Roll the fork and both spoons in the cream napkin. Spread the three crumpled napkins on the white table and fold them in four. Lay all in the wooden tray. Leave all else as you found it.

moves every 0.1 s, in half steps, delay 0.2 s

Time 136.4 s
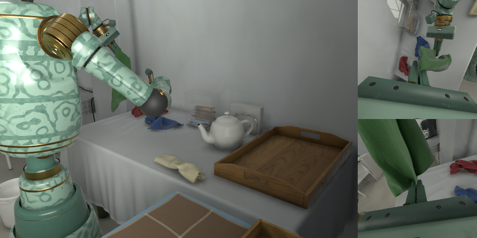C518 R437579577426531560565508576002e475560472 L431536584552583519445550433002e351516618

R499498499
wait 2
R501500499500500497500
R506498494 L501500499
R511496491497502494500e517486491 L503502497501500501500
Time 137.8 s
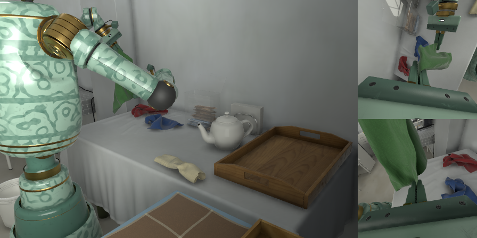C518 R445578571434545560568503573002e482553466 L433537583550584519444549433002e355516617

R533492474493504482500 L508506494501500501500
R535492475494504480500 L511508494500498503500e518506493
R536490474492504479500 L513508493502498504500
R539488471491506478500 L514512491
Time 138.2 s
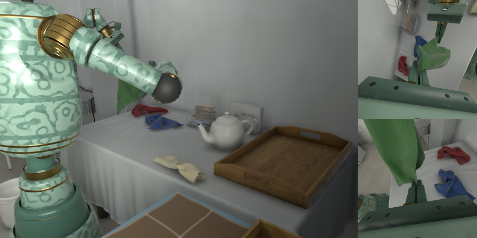C518 R453577565443558558570497571002e487546461 L435538582548585520443548433002e358515616

R540484469490506476500 L515514493503500503500
R542484468490506473500 L517516491502500504500
R542484468490504473500 L517516491502500504500
R542484468490504473500 L517516491500500503500
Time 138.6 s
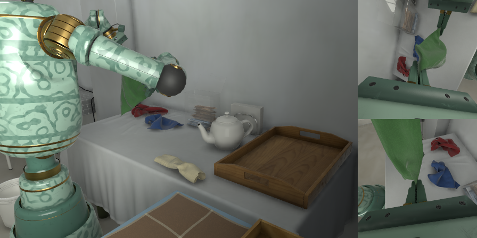C518 R461574559456570556572490569002e490539456 L439541580546586521442547433002e362516614

R540482469491506475500 L517518491500500503500
R536480471491506475500 L518518490502500504500
R533482474490506476500 L520516488
R535482475490506476500 L520516488500498503500
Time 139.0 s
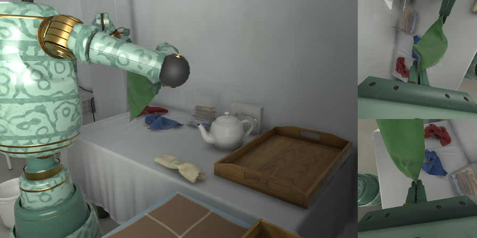C518 R470571552473581553572481567002e493532452 L443545579543588522441545433002e366518612

R533480477491504478500 L518520487502498504500
R531478477492504476500 L518520487
R531482477491504478500 L520518488501500501500
R525484480493504482500 L517514488501500501500
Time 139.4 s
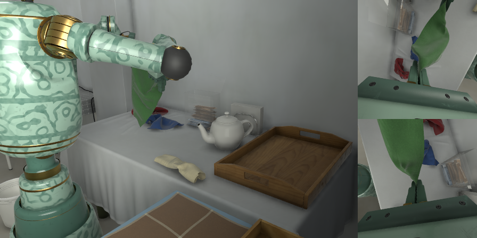C518 R477567547489587547571473565002e494526450 L447549576540589523440544433002e371519609

R524484484494504483500 L515514490500500503500
R519486485495504485500 L514512488500500503500e517514485
R518486487495504485500 L513512490
R517488488495504485500 L514512491501500501500
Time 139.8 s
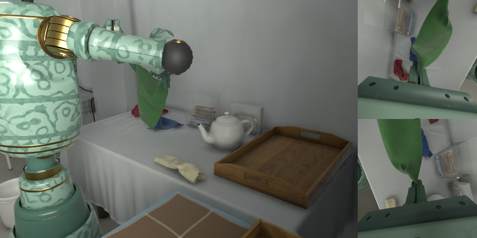C518 R483563543503590543568467565002e495522449 L451553574538589524440543433002e375520606

R515488490495502487500 L513510493
R514488488495502487500 L511510491501500501500
R513488490497504489500 L511510491
R511490491497504489500 L510508493
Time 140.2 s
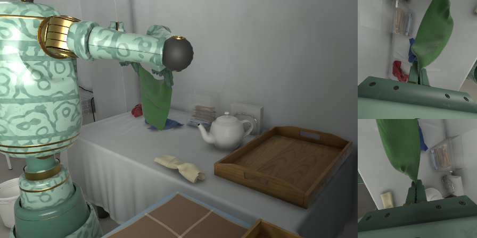C518 R487561540514591539566462565002e495520449 L454556572537590524439543433002e379523603

R508494494497502492500 L507506493500500500500
R504494496497500494500 L504504496
R503496497498500496500 L503502497
hold
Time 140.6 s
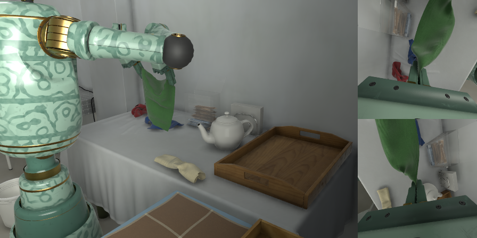C518 R490559538522590537565458564002e496519449 L456558571536590525439543433002e381523601

L500500497501500501500
hold
L500498500
hold
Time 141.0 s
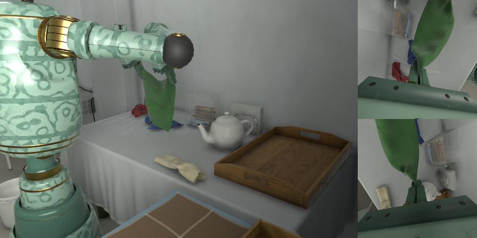C518 R490558538523590536564458564002e496519449 L457558570536590525439543433002e381524600

hold
hold
hold
hold
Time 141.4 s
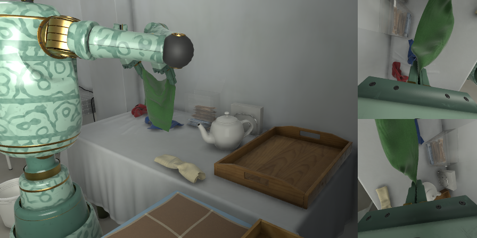C518 R490558538523590536564458564002e496519449 L457558570535590525439543433002e381523600

hold
hold
hold
hold
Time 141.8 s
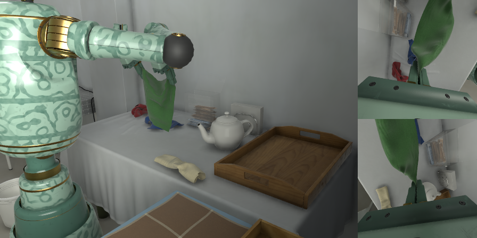C518 R490558538523590536564458564002e496519449 L457558570535590525439543433002e381523600

hold
hold
hold
hold
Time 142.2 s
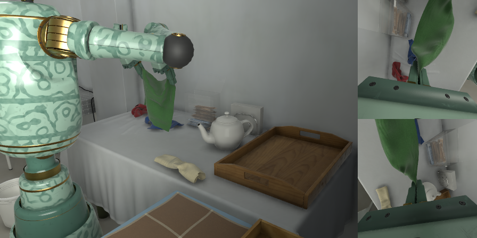C518 R490558538523590536564458564002e496519449 L457558570535590525439543433002e381523600

hold
R504500501501500499500 L500500503
R509502503503500497500 L504502507501500499500
R517504505504500496500 L507506513506500497500
R523506508504500493500 L512508517507500496500
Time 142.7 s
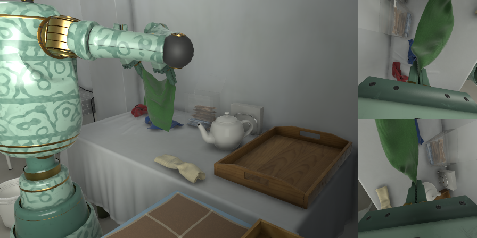C518 R491558538523590536564457564002e496519449 L457558570535590525439543433002e381523600

R527510509505502491500 L513510521508498494500
R527512509505502491500 L515510522508498494500
R527512509505502491500 L513512521510500496500
R526514508505500491500 L510514518508500497500
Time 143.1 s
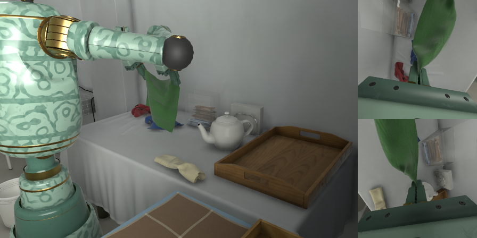C518 R495560540527588539562453563002e495520449 L459560574538588529440547435002e381525600

R519514507504500493500 L509514514506500497500
R511516503 L504516510504500496500
R503518500 L500518503
R496520496501500499500 L496520496
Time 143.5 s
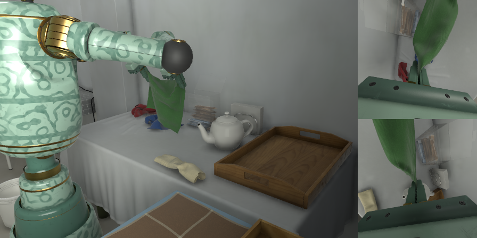C518 R501563542532585541560448561002e495523448 L462563578540585534442552437002e381528599

R490522490 L490522490
R488526486 L486526486
R483530483 L484530482
R481532482 L483532481
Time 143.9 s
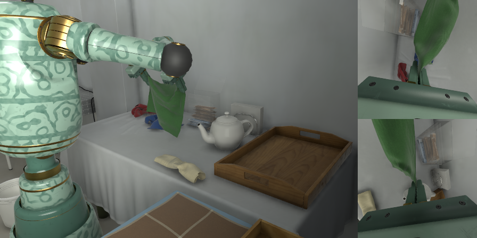C518 R500568541533585542559447560002e494525447 L461567578541584535442553438002e380531599

R481532479 L481532482
R481530479 L480532481
R478532479 L478532479
R477534478499500501500 L477534475500500503500
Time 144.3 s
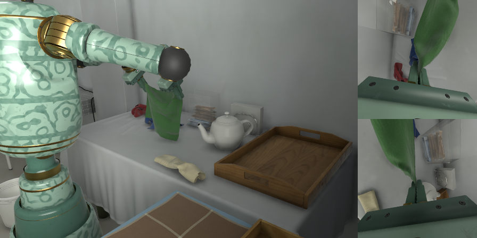C518 R497574537533585542559447560002e493527444 L458574574541584535442553438002e378535599

R475534474 L477534475
R472536471 L474538472499500504500
R471538470497500500500 L470538471
R470538468 L470538468497500503500
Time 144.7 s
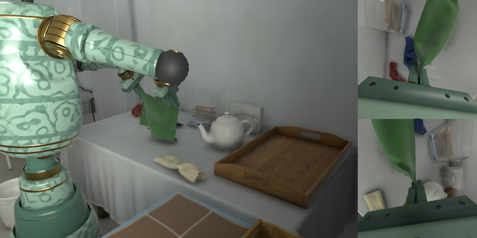C518 R492582532533585541560448561002e491529440 L453582569540585535442553438002e377539597

R470538468 L470538468496500504500
R470538468499500501500 L470538468497500506500
R470538468496500502500 L471538470497500506500
R471534470 L472536471
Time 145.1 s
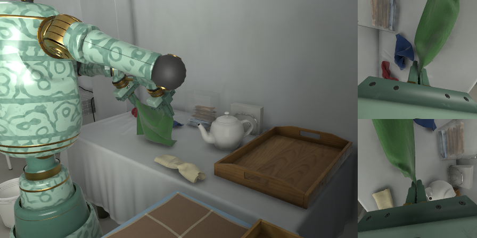C518 R486590526533586540560448561002e489532436 L447590562538587533441550437002e375544595

R472534471497502500500e494506492 L472536471496500504500
R472536471497502500500 L471538470497500506500
R470540471496500502500 L471540470496500507500
R468542470 L471542470496498507500
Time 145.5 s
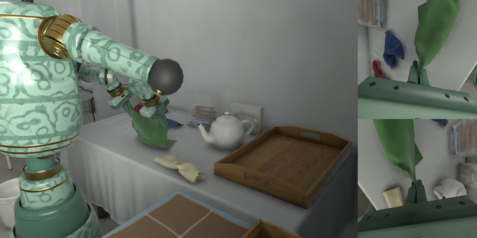C518 R480598519532587538561450562002e487534433 L441598556535588531439546436002e373549593

R470540468497500500500 L470542468496500507500
R470540468497500500500 L470540468496500507500
R471536470496500502500 L470538471494500506500
R474534472 L474536475494500506500
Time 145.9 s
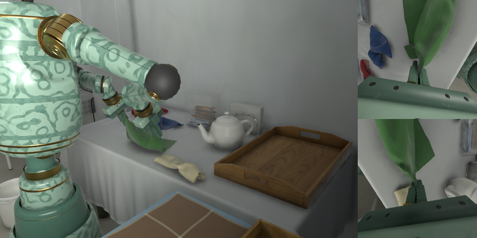C518 R474607513532588536561452563002e485537431 L435607549530591529437542434002e372554589

R478530476497502500500 L477532478496500507500
R481526482497502500500 L481526479497500506500
R486518486497500500500 L487518485497500503500
R490510490 L491510492497500503500
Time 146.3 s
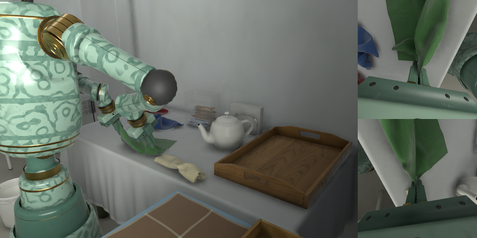C518 R468614507531589534561454564002e483540429 L429615544526593526436536433002e370558586

L496504496499500501500
R499502499
R500500500 L499500499
hold
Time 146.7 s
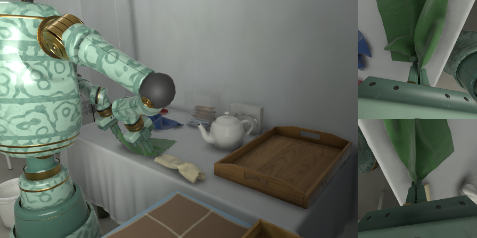C518 R466617505531589533562455564002e482541429 L427617542524594525435534432002e370560585

hold
hold
R499502499 L499500499
R497504497 L497504497499500501500
R496508496 L494508494
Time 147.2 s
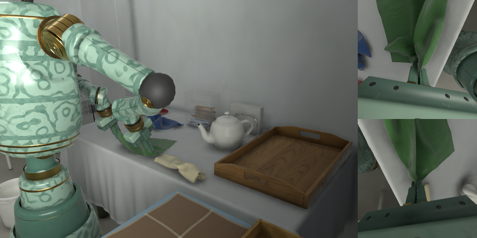C518 R466617505531589533562455564002e482541429 L427618541524594525435534432002e369560585

R493510493 L493510493499500501500
R491512492 L491510492497500503500
R491512492 L491508492
R493510493 L493508493499500501500
